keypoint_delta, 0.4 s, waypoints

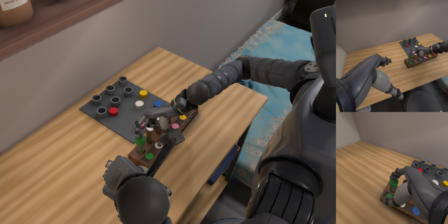R -22 765 628, -24 85 -48, -91 -2 42, 60, tips 15 9 124, 24 84 125, 8 84 124, -10 40 65, -22 39 59. L -23 543 340, 36 86 38, 81 -8 -58, 96, tips 15 12 123, 21 -106 124, 4 -106 125, -13 -107 122, -28 -104 102. Base. Camera 907, 4 71 70, 100 -5 0

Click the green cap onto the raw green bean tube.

R500528500506500499498502502t500500500i500501500m499501502r500501501l500500501 L499500500 B500500500
